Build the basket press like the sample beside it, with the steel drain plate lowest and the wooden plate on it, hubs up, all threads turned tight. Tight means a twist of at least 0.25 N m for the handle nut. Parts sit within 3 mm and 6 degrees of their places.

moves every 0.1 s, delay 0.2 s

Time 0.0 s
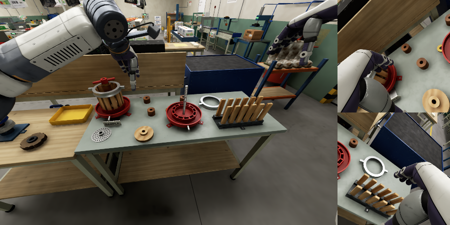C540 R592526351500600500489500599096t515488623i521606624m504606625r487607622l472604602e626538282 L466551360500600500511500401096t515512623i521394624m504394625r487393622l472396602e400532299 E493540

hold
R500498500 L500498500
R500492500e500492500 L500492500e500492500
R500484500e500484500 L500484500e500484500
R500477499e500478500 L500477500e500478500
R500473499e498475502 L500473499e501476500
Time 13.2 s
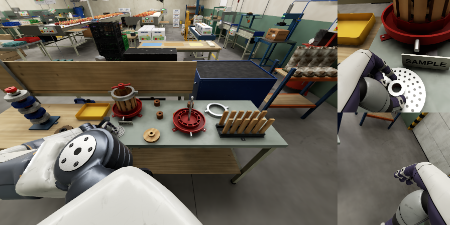C542 R651525219500600500577500564096t515488623i521606624m504606625r487607622l472604602e613538153 L410656377541588523549500413016t515476624i515432625m506456574r490460566l478461559e383573275 E550543

L500495493m500500497r500500497l501499497
L500484494t501487497i501513497m500500497
L502471498t501489497i500511497m500500497r500500497e495471500
L511462499t502487497i501514496m500500497r500500497l500500498e495465503
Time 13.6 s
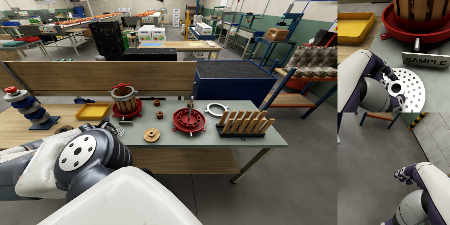C542 R651525219500600500577500564096t515488623i521606624m504606625r487607622l472604602e613538152 L410656375541588523549500413014t515474624i516434625m506456570r490460562l479461556e383572274 E550543

L522460500t502485496i502516495m500500497l500500498e497466507
L535462501t503483495i503518494m500500497r500499497l500500498e498468512
Re500501500 L544466502t503481495i503519494m500500497l500499498e499473519
L550470504e501484522
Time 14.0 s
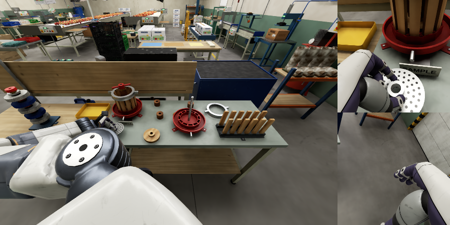C542 R651525219500600500577500564096t515488623i521606624m504606625r487607622l472604602e613538152 L414643375541588523549500413015t515475624i515434625m506456567r490460559l479460553e381560274 E550543

L551472506m500499498r500499499
L551473508l500499499
L551473509
L551474510r499499499
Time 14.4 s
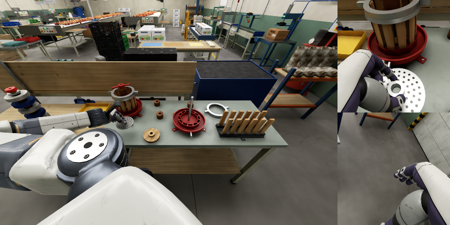C542 R651525219500600500577500564096t515488623i521606624m504606625r487607622l472604602e613538153 L433630376541588523549500413014t515474624i515434625m506456563r490459557l479459551e381553283 E550543

L551474512
L550474514500503500500
L550474514500507500500
L549475514500511500500e516502540
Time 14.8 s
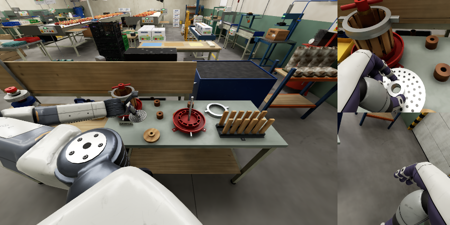C542 R651525219500600500577500564096t515488623i521606624m504606625r487607622l472604602e613538153 L455619380541588523549500413015t515474624i515434625m506455563r490458556l478458551e384555298 E550543

L550475514500515499500e517502537
L551474515500517499500e518501536
L550475514500517500500e521501536
L551476513500516500500
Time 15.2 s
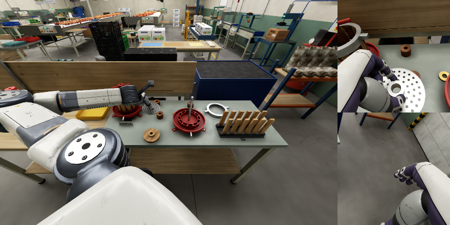C542 R651525219500600500577500564096t515488623i521606624m504606625r487607622l472604602e613538153 L476609386544588517536500407015t516474624i515434625m506455563r490458556l478458550e391555315 E550543

L552478512500516500500
L554479511501517499500
L554480511501517499500
L554481510500516500500
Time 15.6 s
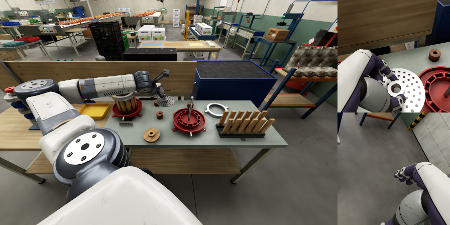C542 R651525219500600500577500564096t515488623i521606624m504606625r487607622l472604602e613538153 L497600391546589505512499401015t516474624i515434625m506455563r490458556l478458550e401555331 E550543

L554484509500516500500
L551490507500515500500
L546495506501513499500
L532504504501509499500
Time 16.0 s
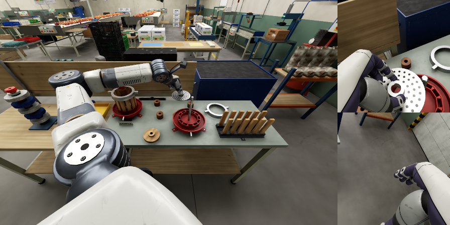C542 R651525219500600500577500564096t515488623i521606624m504606625r487607622l472604602e613538153 L520592395546589494488500401015t516474624i515434625m506455563r490458556l478458550e416554345 E550543

L516510502500506500500
L504509500
hold
hold
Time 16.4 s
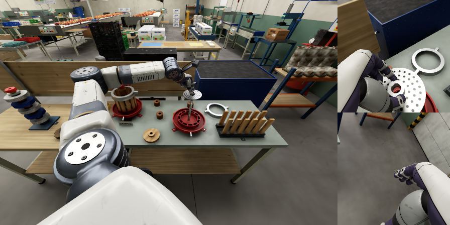C542 R651525219500600500577500564096t515488623i521606624m504606625r487607622l472604602e613538153 L534594396545589487474500404015t516474624i515434625m506455563r490458556l478458550e427554351 E550543

hold
hold
L501504500
L501511500
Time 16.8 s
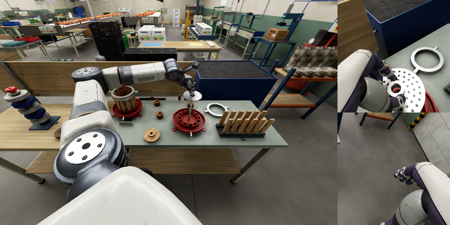C542 R651525219500600500577500564096t515488623i521606624m504606625r487607622l472604602e613538153 L535595396545588487473500404015t516474624i515434625m506455563r490458556l478458550e427554352 E550543

L500516500
L500518500
L500526500e501501502
L500535500e503503501
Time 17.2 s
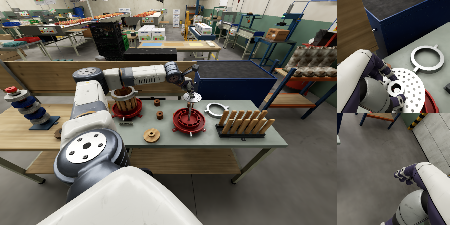C542 R651525219500600500577500564096t515488623i521606624m504606625r487607622l472604602e613538153 L535599396545588487473500404015t516474624i515434625m506455563r490458556l478458550e427555352 E550543

L499541500e504505502
L499545500e506507503
L500546500t501480494r500499500
L500545500
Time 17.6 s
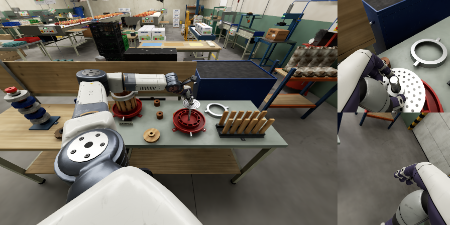C542 R651525219500600500577500564096t515488623i521606624m504606625r487607622l472604602e613538153 L535613397545588487473500404015t516474624i515434625m506455563r490458556l478458550e429557352 E550543

L499545500
L499544500
L500537500
L500529500
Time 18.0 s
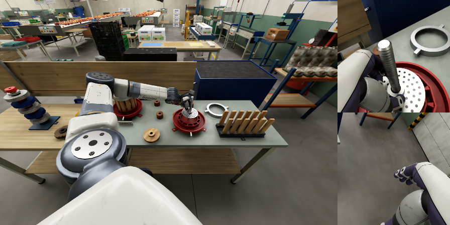C542 R651525219500600500577500564096t515488623i521606624m504606625r487607622l472604602e613538153 L535632397545588487473500404015t515474624i515434625m506455563r490457556l478458550e433561354 E550543

L500520500
L499514500
L499506500501500500500
hold
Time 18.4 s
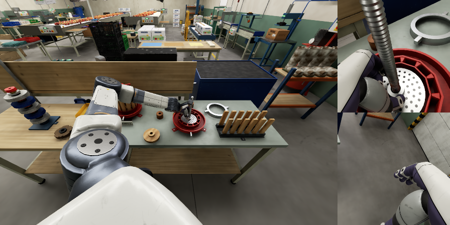C542 R651525219500600500577500564096t515488623i521606624m504606625r487607622l472604602e613538153 L535646397545588487473500404014t515474624i515434625m506455563r490457556l478458550e437566355 E550543

hold
L500500500
hold
Lt501490498i501510498
L500499500t500501500i500501500
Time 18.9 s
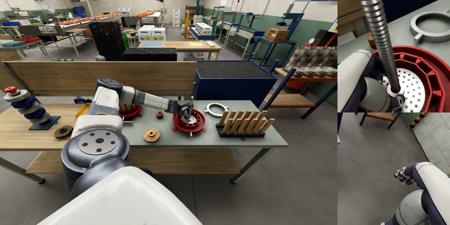C542 R651525219500600500577500564096t515488623i521606624m504606625r487607622l472604602e613538153 L535647397545588488473500404014t515474624i515434625m506455563r490457556l478458550e437567355 E550543

Lt500502500i500498500
L500498500t500504500i500496500
L500493500t500510500i500489500m500501503r500501502l500501501
L499485500t500518500i500481500m500501506r500500504l501502505
L493482498500501500500t500514500i500485500r500501505l500501504
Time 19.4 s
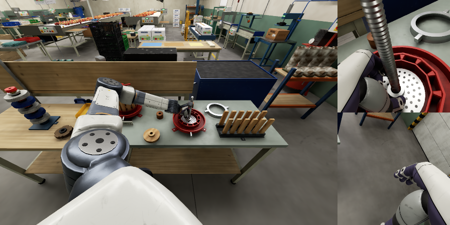C542 R651525219500600500577500564096t515488623i521606624m504606625r487607622l472604602e613538153 L535647397545589488473500404019t515477624i515431625m506455563r490457556l478458550e437566355 E550543

L482484496500502500500m500500506r500503505l501502504
L469488491500504500500t500502500m500500506r500503504l500501504
L458491484500505500500r500502503l501501504
L453493479499506500500m500500503r500500502
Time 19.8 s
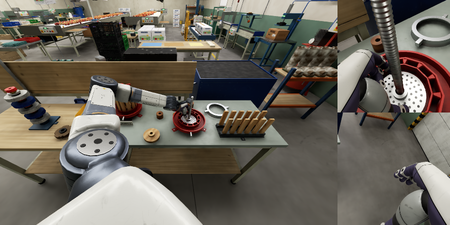C542 R651525219500600500577500564096t515488623i521606624m504606625r487607622l472604602e613538153 L530640396545589487471501404043t514493624i515414626m506456570r490459562l478461555e429562352 E550543

L451494477499507500500r500500502
L451495478500507500500l500500501
L451496479500506500500r500500501
L454498480499506500500e469485471
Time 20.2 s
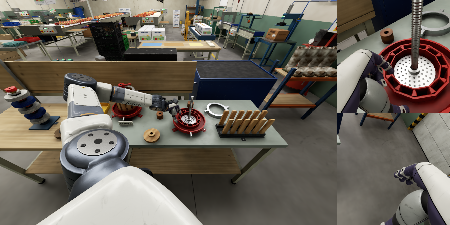C542 R651524219500600500577500564096t515488623i521606624m504606625r487607622l472604602e613538153 L514637388544588483464500407043t515493624i515414626m506456574r490460565l479461559e416557345 E550543

L458500482499506500500e475482473
L462501483499505499500e484477480
L468503485500504500500e490479485
L474503489500504501500e488491484
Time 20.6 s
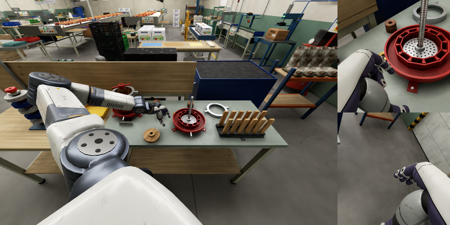C542 R651525219500600500577500564096t515488623i521606624m504606625r487607622l472604602e613538153 L492636379542588479456500410043t515493624i515414626m506456574r490460566l478461559e401548331 E550543

L477504490500504501500e485506480
L477505489500503500500e483511477
L474509487500503499500e482514474
L472513486e483518473
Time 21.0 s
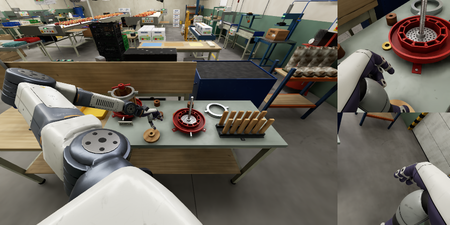C542 R651525219500600500577500564096t515488623i521606624m504606625r487607622l472604602e613538153 L481637375541589478452500412043t515493624i515414626m506456574r490460566l478461559e397546325 E550543

L480519489500502500500e488520481
L491520494
L498515499
hold
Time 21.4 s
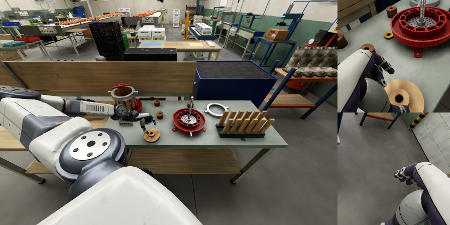C542 R651525219500600500577500564096t515488623i521606624m504606625r487607622l472604602e614538153 L471643370541588477449500414043t515493624i515414626m506456574r490460566l478461559e391553315 E550543

hold
hold
hold
hold
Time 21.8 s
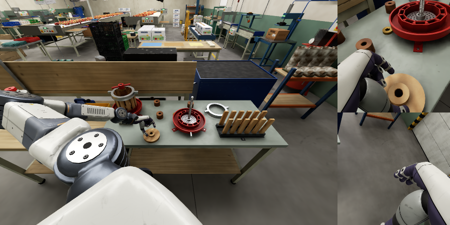C542 R651525219500600500577500564096t515488623i521606624m504606625r487607622l472604602e613538153 L471646369540588476449500414043t515493624i515414626m506456574r490460566l478461559e391556315 E550543

L500504500t500496500i500504500
L500509500
L500512500t500496500i500504500
L500513500t500496500i500504500
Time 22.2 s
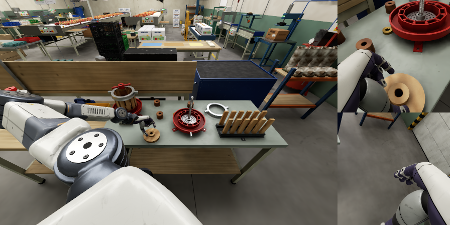C542 R651525219500600500577500564096t515488623i521606624m504606625r487607622l472604602e613538153 L471647369540588476449500414042t515493624i515414626m506456574r490460566l478461559e391556315 E550543

L500512499t500496500i500504500
L500509500i500505500
Lt501496500i500505500
L500501500i500505500
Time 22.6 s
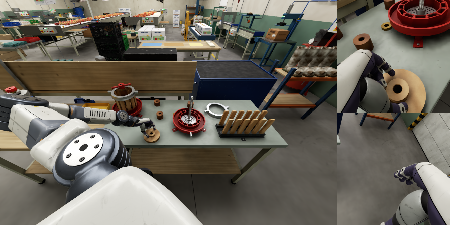C542 R651525219500600500577500564096t515488623i521606624m504606625r487607622l472604602e613538153 L471652369541588476449500414033t514487624i515421626m506456574r490460566l478461559e391561316 E550543

Lt500496500i500506500
Lt500496500i500506500
Lt500496500i500501500
Li500505499
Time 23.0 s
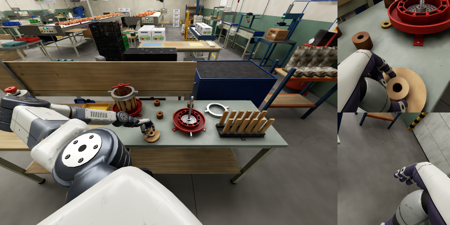C542 R651525219500600500577500564096t515488623i521606624m504606625r487607622l472604602e613538153 L471653369540588476449500414028t515484624i515426626m506456574r490460566l478461559e391561316 E550543

Lt500489498i501512497m500500498r500499498l500499498
Lt501482496i502520495m500500497r500500497l501500497
Lt502480496i503521495m500500497r500500497l501499497
L500498500t502479496i503521495m500500497r500500497l501499497
L500486500m500500497r500500497
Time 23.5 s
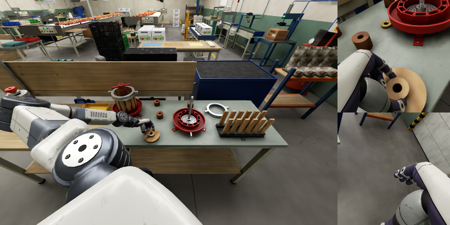C542 R651525219500600500577500564096t515488623i521606624m504606625r487607622l472604602e613538153 L471653369540588476449500414024t515482624i515428625m506456571r490460563l479461557e391561316 E550543

L501472500500499500500m500500497l500500498
L506459502500498500500m500500497r500499497l500500498
L514452505500497500500
L524453510500496500500m500500497r500499497l500499498e513454516
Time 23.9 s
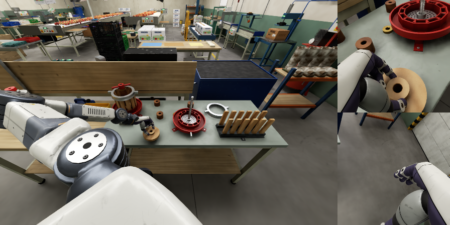C542 R651525219500600500577500564096t515488623i521606624m504606625r487607622l472604602e613538153 L471646369540588477450500414024t515482624i515429625m506456568r490460560l479460554e391556316 E550543

L531458513500496500500e519461521
L535463514499496500500m500500497r500499498l500499498e520469521
L536466514499496499500
L537464515500495499500
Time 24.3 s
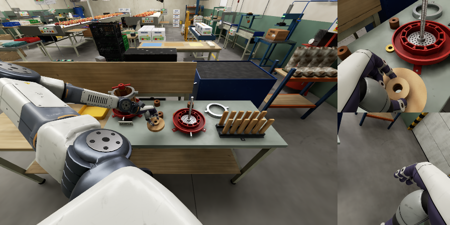C542 R651525219500600500577500564096t515488623i521606624m504606625r487607622l472604602e613538153 L481627374541589479454500411024t515482624i515429625m506456565r490459557l478459552e396539321 E550543

L536461517500495499500m500499499r499499499
L537459518500495499500
L536459518500495499500
L537458518501495500500
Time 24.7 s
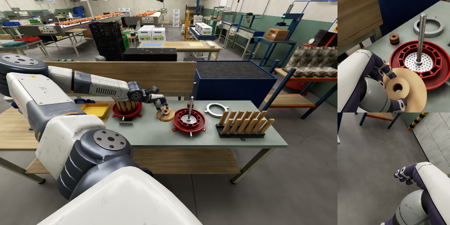C542 R651525219500600500577500564096t515488623i521606624m504606625r487607622l472604602e613538153 L498610381543588481461500408024t515482624i515429625m506456563r490458556l478459551e401538329 E550543

L537459518500495500500
L539462518500496500500
L542467519500496500500
L544477519500496500500
